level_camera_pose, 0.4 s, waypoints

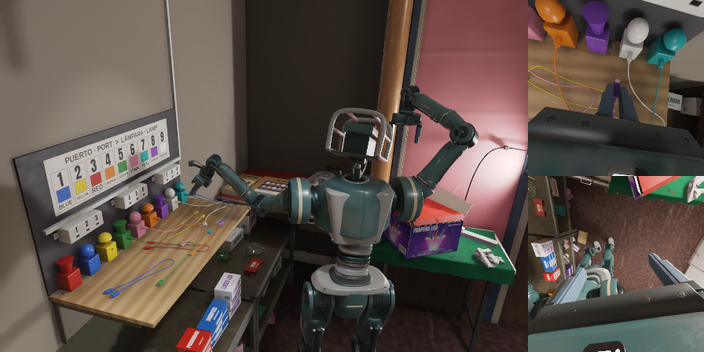R 624 413 1556, 0 100 0, 100 0 4, 110. L -346 695 1624, -55 81 20, 34 0 94, 12. Base. Camera 827, 0 35 94, 100 0 0
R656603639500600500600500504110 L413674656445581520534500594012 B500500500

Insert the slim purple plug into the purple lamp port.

L397690648447582520534499594000
